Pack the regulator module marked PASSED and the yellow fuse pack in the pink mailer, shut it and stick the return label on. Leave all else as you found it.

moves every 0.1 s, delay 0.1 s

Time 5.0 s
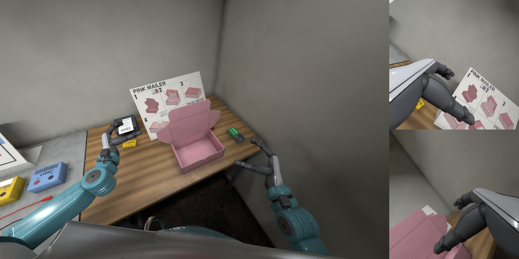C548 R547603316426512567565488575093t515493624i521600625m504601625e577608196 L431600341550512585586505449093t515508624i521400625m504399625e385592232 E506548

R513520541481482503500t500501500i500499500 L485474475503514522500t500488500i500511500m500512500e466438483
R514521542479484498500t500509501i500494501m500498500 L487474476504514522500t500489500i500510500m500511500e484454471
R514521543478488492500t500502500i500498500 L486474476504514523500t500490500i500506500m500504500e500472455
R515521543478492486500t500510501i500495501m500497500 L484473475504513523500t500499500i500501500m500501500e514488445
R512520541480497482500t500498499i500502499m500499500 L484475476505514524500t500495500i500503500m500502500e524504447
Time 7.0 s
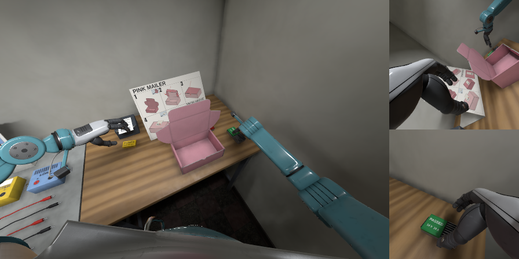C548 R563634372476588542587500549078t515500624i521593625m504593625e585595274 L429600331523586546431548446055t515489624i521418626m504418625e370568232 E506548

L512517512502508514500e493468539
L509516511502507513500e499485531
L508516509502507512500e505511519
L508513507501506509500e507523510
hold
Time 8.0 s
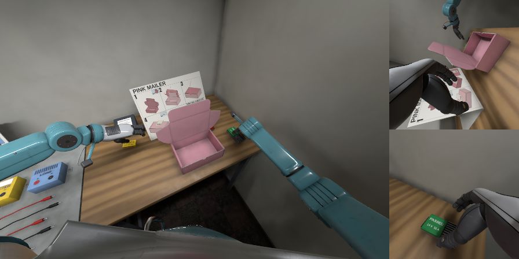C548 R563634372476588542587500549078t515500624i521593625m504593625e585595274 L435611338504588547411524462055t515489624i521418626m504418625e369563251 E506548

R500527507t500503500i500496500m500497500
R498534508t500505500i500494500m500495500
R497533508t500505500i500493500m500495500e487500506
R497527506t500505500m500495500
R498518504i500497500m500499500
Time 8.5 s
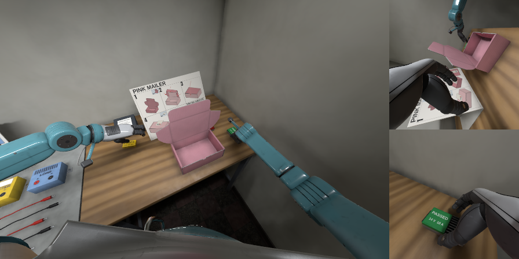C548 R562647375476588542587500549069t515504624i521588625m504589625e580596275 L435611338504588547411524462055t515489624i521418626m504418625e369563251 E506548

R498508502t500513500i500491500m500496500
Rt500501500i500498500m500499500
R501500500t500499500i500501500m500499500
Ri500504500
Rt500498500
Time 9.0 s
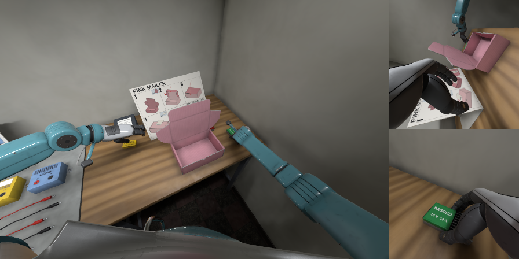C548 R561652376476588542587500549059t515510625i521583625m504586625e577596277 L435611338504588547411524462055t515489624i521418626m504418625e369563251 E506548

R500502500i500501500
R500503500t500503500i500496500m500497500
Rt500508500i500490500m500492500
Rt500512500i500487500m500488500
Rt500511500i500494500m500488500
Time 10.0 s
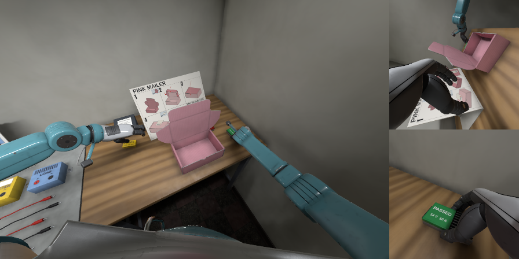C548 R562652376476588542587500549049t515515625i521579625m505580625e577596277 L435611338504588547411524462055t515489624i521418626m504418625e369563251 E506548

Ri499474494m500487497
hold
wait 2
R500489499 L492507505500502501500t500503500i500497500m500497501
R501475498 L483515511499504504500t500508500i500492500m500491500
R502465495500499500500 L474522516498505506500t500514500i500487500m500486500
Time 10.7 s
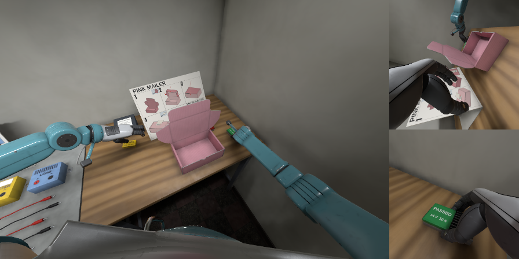C548 R562649376476588542587500549048t515515624i520578625m504578625e578596276 L433613339504588547410523464058t515490624i521416626m504417625e369563252 E506548

R502464490500497500500 L470526518497506507500t500517500i500487500m500484500
R496468485500492500500 L468528519497507507500i500489500
R488473482500486500500e525497488 L468528520498507507500i500493500
R483478481500482500500t503535490m500489498 L468529520498507508500
R481480481500480501500 L470527519498506508500
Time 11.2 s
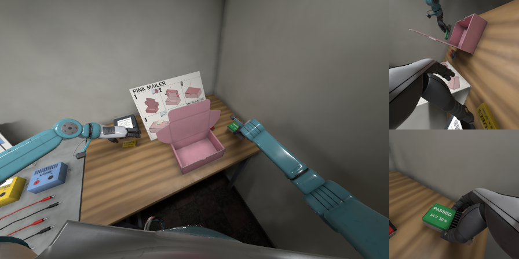C548 R559633369471588538579500561048t515515624i520578625m504578625e588596272 L417627349499591542404511474094t515508624i521398626m504399626e374572257 E506548

R479482481500480501500 L475522515498505507500
R479483481500480500500 L481516511499503505500
R479482481500480500500 L490508506
R480482481500480500500 L497503502500500501500
R480483482500480501500e516489498
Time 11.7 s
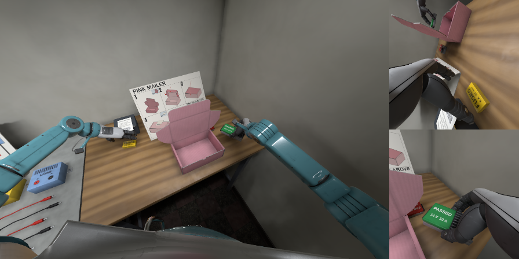C548 R548624358459588525552500585048t515515624i520578625m504579625e598593267 L407636355494591540402502480094t515508624i521398626m504399626e380578265 E506548

R479485484500480501500e514488501
R479488486500480500500
R477491488500480500500
R476495490500481500500
R475498493500481501500
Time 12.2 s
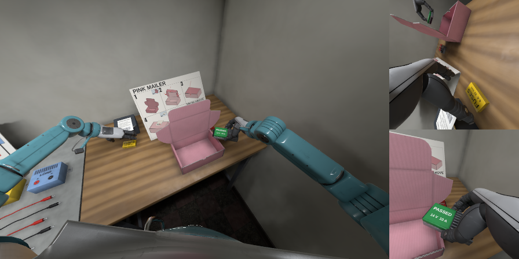C548 R536618350453588509519500598048t514515624i520578625m504579625e604588267 L407636355493591540402502480094t515508624i521398626m504399626e380578265 E506548

R474502496500480501500
R474505498500480500500
R473509501500480500500
R471513503500481500500
R471515504500481500500
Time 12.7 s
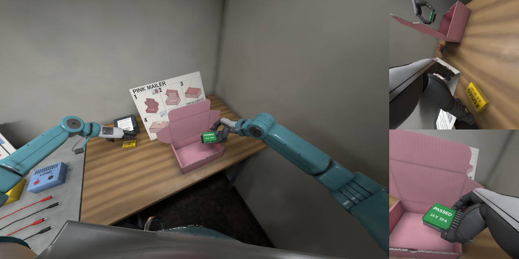C548 R522621348452588492483500598048t514515624i520578625m504579625e600586273 L407636355493591540402502480094t515508624i521398626m504399626e380578265 E506548

R472515504500481500500
R476512504500484500500
R482509503500488500500
R491505501
R497501500
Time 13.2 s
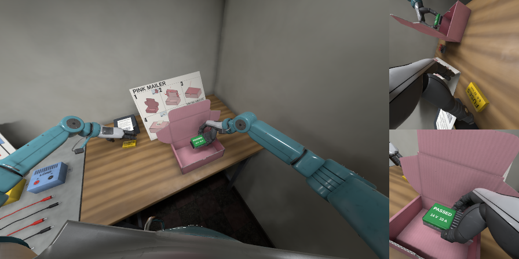C548 R510627349457587478456500590048t514515624i520578625m504579625e589585282 L407636355493591540402502480094t515508624i521398626m504399626e380578265 E506548

hold
hold
R502511500
R503524500500499500500
R502533500
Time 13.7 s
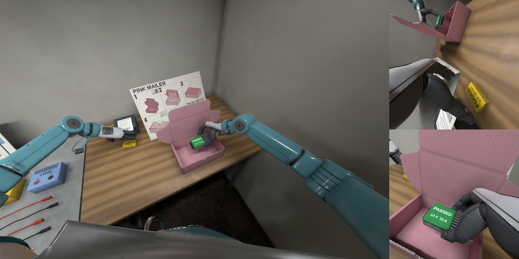C548 R510631349457588479456500590048t514515624i520578625m504579625e588586282 L407636355493591540402502480094t515508624i521398626m504399626e380578265 E506548

R501536500
R500535500
R500530499
R500521500
R500515500t503527494i500481496m500492498
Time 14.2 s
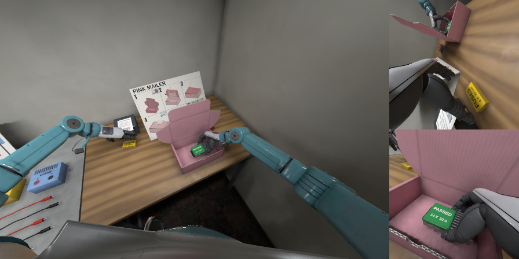C548 R510648349457587478455500589048t514515624i520578625m504579625e582591279 L407636355493591540402502480094t515508624i521398626m504399626e380578265 E506548

Rt501509499i500494499m500497499
R500502500t500499500i500501500m500501500
Rt500499500i500501500m500501500
Rt500499500i500502500m500502500
Rt500499500i500502500m500502500
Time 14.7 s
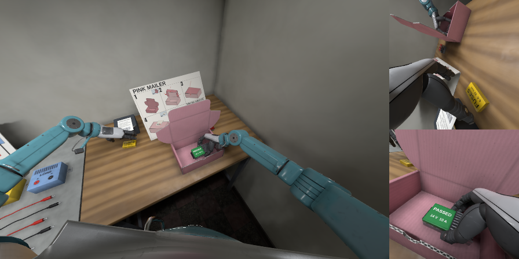C548 R510651349457588478455500589052t514513624i521580625m504580625e580593279 L407636355493591540402502480094t515508624i521398626m504399626e380578265 E506548

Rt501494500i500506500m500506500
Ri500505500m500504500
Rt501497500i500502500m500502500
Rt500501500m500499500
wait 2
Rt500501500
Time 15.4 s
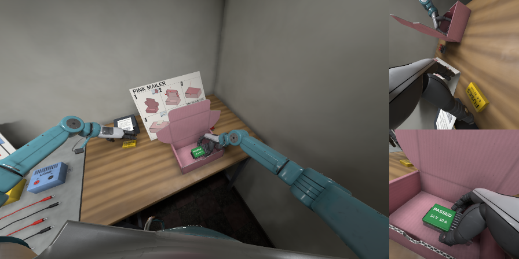C548 R510651349457588478455500589060t515509624i521584625m504584625e580593279 L407636355493591540402502480094t515508624i521398626m504399626e380578265 E506548

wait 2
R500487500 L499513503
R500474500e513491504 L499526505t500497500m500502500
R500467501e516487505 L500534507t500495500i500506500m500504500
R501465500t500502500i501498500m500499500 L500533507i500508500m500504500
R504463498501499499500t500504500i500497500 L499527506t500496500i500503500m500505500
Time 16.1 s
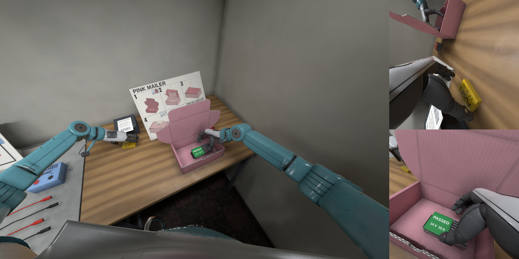C548 R510640349457588479455500590060t515510624i521584625m504584625e584589280 L407646357494591540402502480087t515504625i521402626m504402625e384583267 E506548

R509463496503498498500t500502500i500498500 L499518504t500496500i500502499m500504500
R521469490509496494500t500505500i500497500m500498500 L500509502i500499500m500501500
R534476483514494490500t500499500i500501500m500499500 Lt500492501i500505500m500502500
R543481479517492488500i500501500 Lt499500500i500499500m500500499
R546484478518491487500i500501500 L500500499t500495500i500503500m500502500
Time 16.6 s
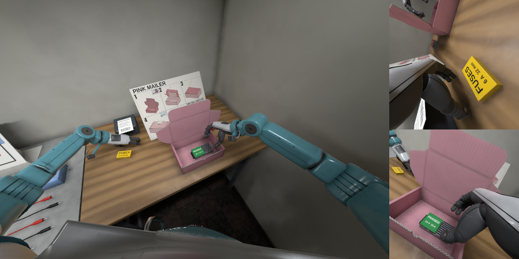C548 R522624344468594490449492586054t515513624i521582625m504582625e598583278 L407653359494591540402502480076t515498625i521407626m504406625e389587271 E506548

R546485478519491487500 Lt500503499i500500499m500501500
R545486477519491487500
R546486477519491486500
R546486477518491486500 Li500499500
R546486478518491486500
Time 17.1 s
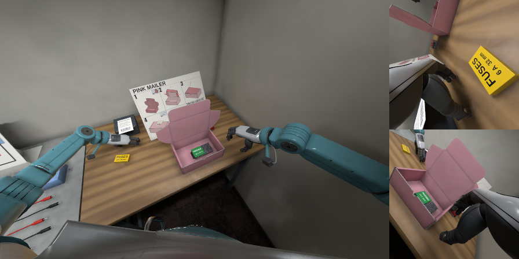C548 R547616334491597522433478571056t515511624i521582625m504582625e620575260 L407653358494591540402502480077t515499624i521407625m504407625e389587270 E506548

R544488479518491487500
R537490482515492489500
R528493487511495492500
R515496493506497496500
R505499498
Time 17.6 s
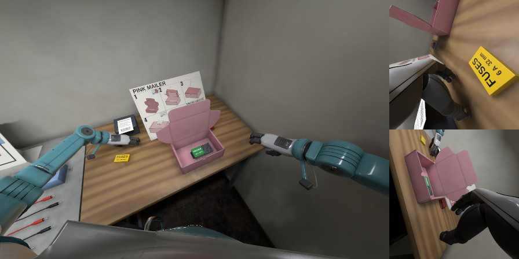C548 R567611326504588547420475555056t515511624i521582625m504582625e632560240 L407653358494591540402502480078t515500624i521406625m504407625e389587270 E506548

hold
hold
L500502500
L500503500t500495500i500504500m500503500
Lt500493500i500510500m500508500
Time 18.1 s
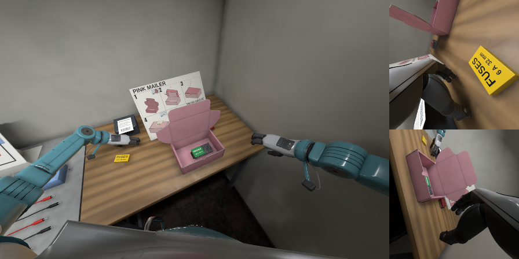C548 R567610326504588547420475554056t515511624i521582625m504582625e633559239 L407653359494591540402502480078t515500624i521406625m504407625e389587270 E506548

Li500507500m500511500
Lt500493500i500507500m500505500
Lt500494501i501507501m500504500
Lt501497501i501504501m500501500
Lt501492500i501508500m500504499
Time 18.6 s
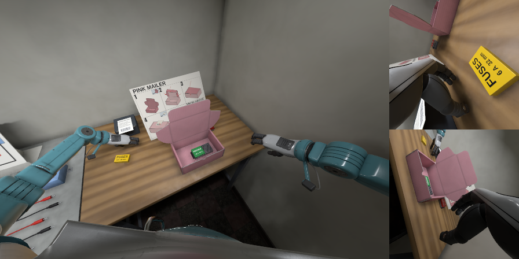C548 R567610326504588547420475554056t515511624i521582625m504582625e633559239 L407653359494591541402503480061t514491624i521412625m504417625e389587271 E506548

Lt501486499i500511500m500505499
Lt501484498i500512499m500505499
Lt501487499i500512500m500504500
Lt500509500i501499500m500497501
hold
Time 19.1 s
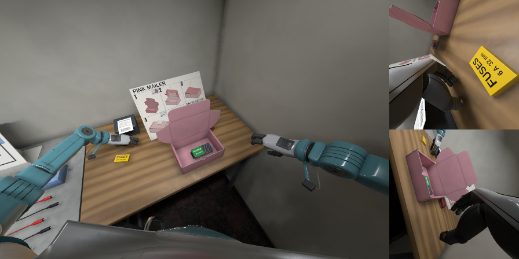C548 R567610326504588547420475554056t515511624i521582625m504582625e633559239 L407653359494591541402503480038t516475623i520422625m504423624e389587271 E506548

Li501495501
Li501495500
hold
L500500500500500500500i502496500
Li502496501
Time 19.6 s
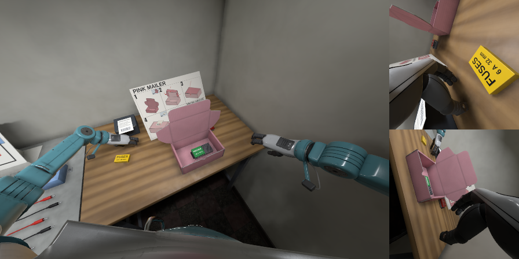C548 R567610326504588547420475554056t515511624i521582625m504582625e633559239 L406653359494591541402503480054t515488624i521419625m504418625e389587270 E506548

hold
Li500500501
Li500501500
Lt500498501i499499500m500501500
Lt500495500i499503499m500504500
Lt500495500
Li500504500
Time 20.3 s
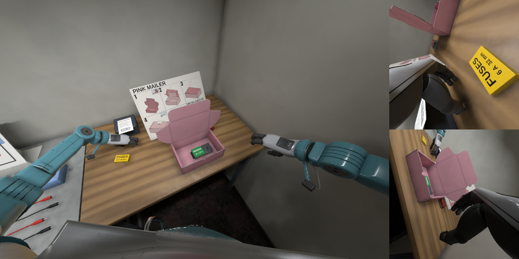C548 R567610326504588547420475554056t515511624i521582625m504582625e633559239 L406653359494591541402503480052t515486624i521418626m504421625e389587270 E506548

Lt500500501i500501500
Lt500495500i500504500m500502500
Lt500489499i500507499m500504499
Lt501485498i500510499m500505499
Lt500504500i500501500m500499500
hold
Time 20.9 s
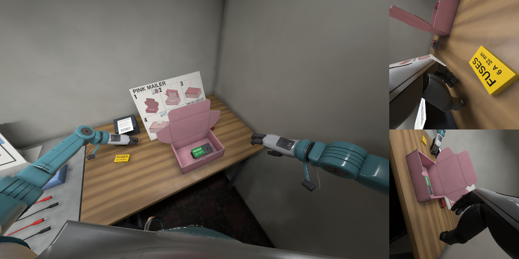C548 R567610326504588547420475554056t515511624i521582625m504582625e633559239 L406653359494591541402503480035t516475624i521425625m504426625e389587270 E506548

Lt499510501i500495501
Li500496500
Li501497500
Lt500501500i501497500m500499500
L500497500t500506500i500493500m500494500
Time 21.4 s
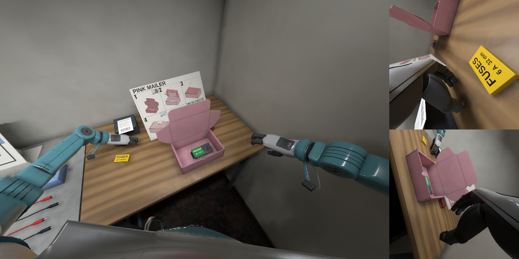C548 R567610326504588547420475554056t515511624i521582625m504582625e633559239 L406653359494591541402503480046t515483624i521422625m504423625e389587270 E506548

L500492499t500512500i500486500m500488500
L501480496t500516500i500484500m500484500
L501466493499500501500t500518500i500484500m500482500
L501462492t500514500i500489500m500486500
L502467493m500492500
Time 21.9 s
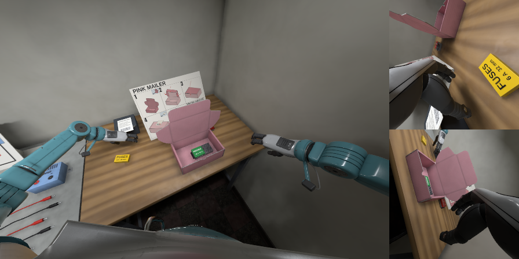C548 R567610326504588547420475554056t515511624i521582625m504582625e633559239 L407642357493591540402501480085t515502625i521402625m504404625e384583267 E506548

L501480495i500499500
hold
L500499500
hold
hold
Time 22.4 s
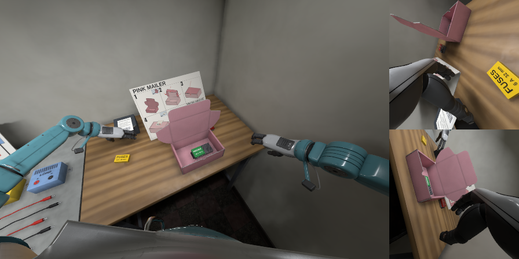C548 R567610326504588547420475554056t515511624i521582625m504582625e633559239 L407635355493591540402501480094t515508624i521399625m504399625e380579265 E506548

L499503491500502500500
L498507479500504500500
L496512467500505500500
L495515459500507500500
L495516461500507500500
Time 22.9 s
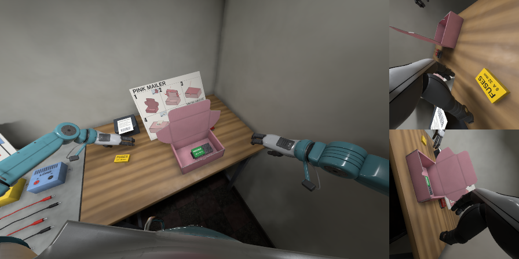C548 R567610326504588547420475554056t515511624i521582625m504582625e633559239 L406639345495591540401501485094t515508624i521399625m504399625e377577259 E506548

L496517471500505500500i500501500m500501500e493493483
L498521485500503500500t500496500i500505500m500505500
L499526497
L500525503t500496500i500504500m500505500
L500518504t500496500i500504500m500504500
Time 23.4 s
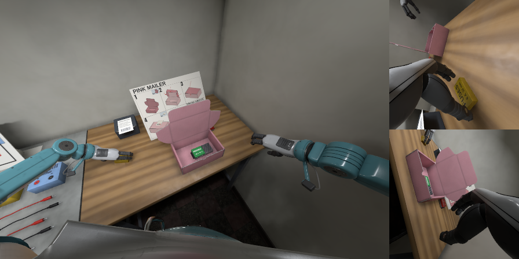C548 R567611326504588547420475554056t515511624i521582625m504582625e633559239 L405650335498591541400502492085t515504625i521404626m504403625e376578251 E506548

L500510502t500499500i500501500m500501500
L500504501t500495501i500504501m500502500
Lt500489501i500507501m500504500
Lt501484501i500511501m500506500
hold
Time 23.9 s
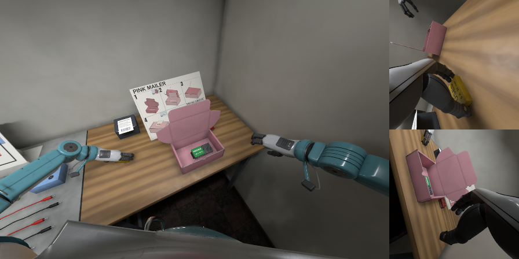C548 R567611326504588547420475554056t515511624i521582625m504582625e633559239 L405653336499591541400502492074t515496625i521407626m504408625e378582253 E506548

Lt501489500i500510500m500504500
Li500510500m500505500
Lt501490499
hold
Lt501489499
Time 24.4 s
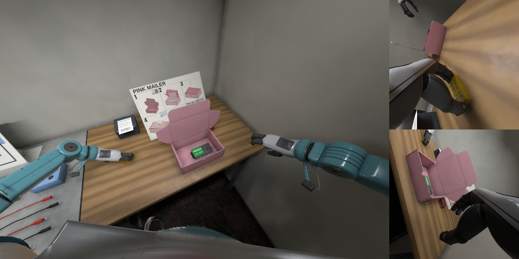C548 R567611326504588547420475554056t515511624i521582625m504582625e633559239 L405653336499591541400502492065t515491625i520411626m504411626e378582253 E506548

Lt501488499i501511499m500506499
hold
L499494499
L499481499t501486499i500512500m500507500
L499469497
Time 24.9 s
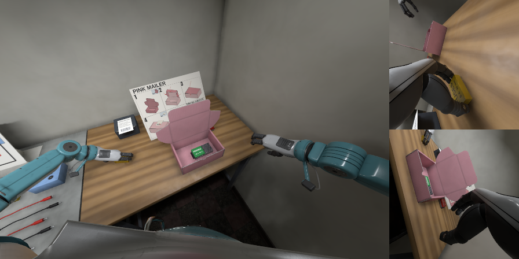C548 R567611326504588547420475554056t515511624i521582625m504582625e633559239 L405651336498591541400502492065t515492625i521413625m504412625e378581252 E506548

L501465492
L511471489500495497500
L524481487500489494500e487475488
L532489486500485492500
L536494486500484491500
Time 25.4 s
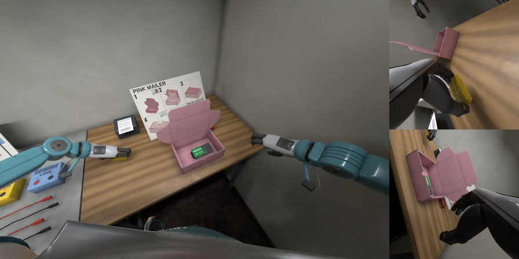C548 R567610326504588547420475554056t515511624i521582625m504582625e633559239 L411637331498591540402506482064t515492625i521413625m504413625e370568248 E506548

L533496488500485491500
L528497489500487492500t500484499i500509500m500505499
L526498490500488493500e500502495
L531498490500488492500e511536475
L534497489500485491500
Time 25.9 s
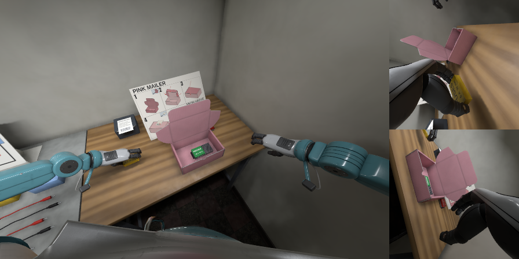C548 R567610326504588547420475554056t515511624i521582625m504582625e633559239 L428636325501591541411520458064t515492625i521413625m504413625e368562246 E506548

L533496491500482493500
L532496494500481495500
L532497497499480496500
L532497499498480497500
L531497502498481498500
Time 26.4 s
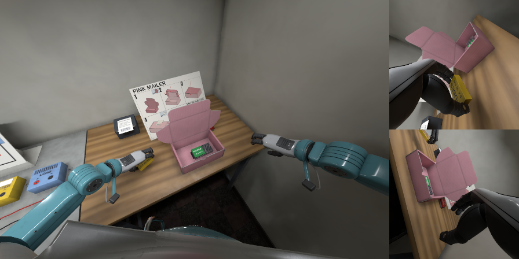C548 R567610326504588547420475554056t515511624i521582625m504582625e633559239 L445634321498592539432528432064t515492625i521413625m504413625e390595226 E506548

L529498505498481500500
L527498507497481501500
L526497509496481502500e557521514
L525497511495482503500e543514524
L523498512496482504500e535509529
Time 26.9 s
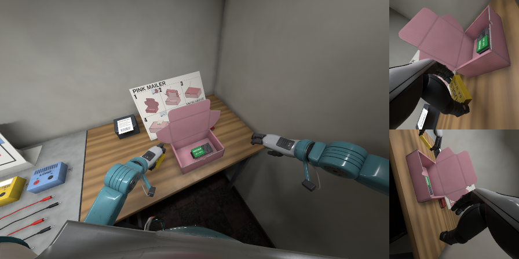C548 R567610326504588547420475554056t515511624i521582625m504582625e633559239 L459633324485594531460523411064t515492625i521413625m504413625e424613225 E506548

L523498512496482504500e531506532
L524498511496482503500e529504536
L524498512495481503500e527501539
L523498512495481503500e526497541
L523497512496482504500e525494541
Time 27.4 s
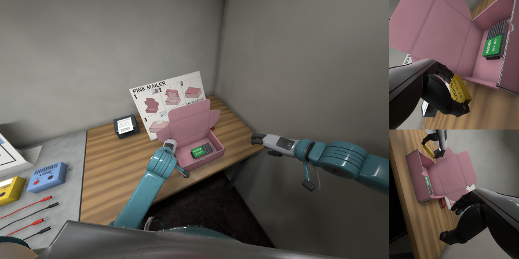C548 R567610326504588547420475554056t515511624i521582625m504582625e633559239 L471632330471595515491513401064t515492625i521413625m504413625e440617243 E506548

L523498511496482503500e525491541
L523498512495482503500e525487542
L523498512495482503500e525483542
L522498512495482503500e527481538
L522498512496482503500e530478534
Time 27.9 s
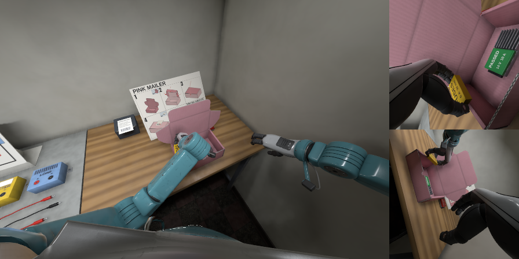C548 R567610326504588547420475554056t515511624i521582625m504582625e633559239 L483631336463593496524505403064t515492625i521413625m504413625e454611265 E506548

L520498510496485502500e526478528
L515498507497488502500e518481523
L508500504498493501500e509488514
L503500502
hold
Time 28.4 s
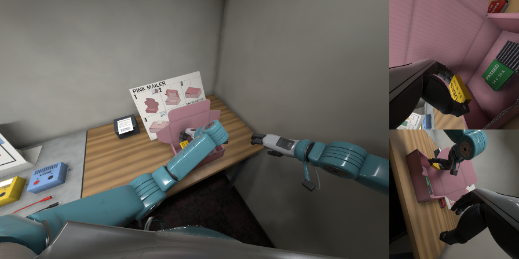C548 R567610326504588547420475554056t515511624i521582625m504582625e633559239 L490630339462591483544502410064t515492625i521413625m504413625e465601278 E506548

hold
L499512498e495503500
L498524497e490504500
L498533498e489503502
L500535499e490500504
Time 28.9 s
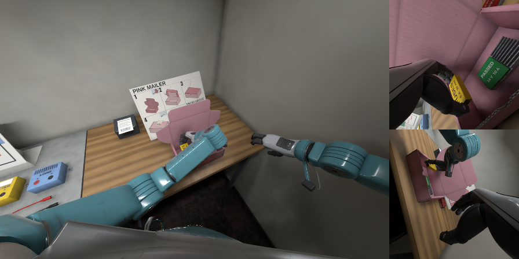C548 R567610326504588547420475554056t515511624i521582625m504582625e633559239 L490637338462591483544502410064t515492625i521413625m504413625e463602279 E506548

L500534500e493499505
L500529500e495499504
L499521500e497499503
L500513500t500488500i500507500m500504500e498499503
L500506500t500496500i500502500m500501500
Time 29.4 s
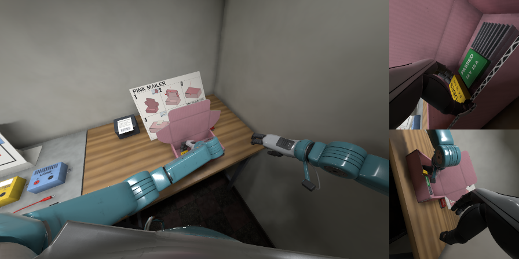C548 R567610326504588547420475554056t515511624i521582625m504582625e633559239 L490651338462591483544502410064t515492625i521413625m504413625e460602281 E506548

L500503500t500501500i500499500m500499500
L500501500t500501500i500498500m500499500
Lt500501500i500498500m500498500
Lt500501500i500497500m500497500
Lt500502500i501496500m500497500
Lt500503500i501496500
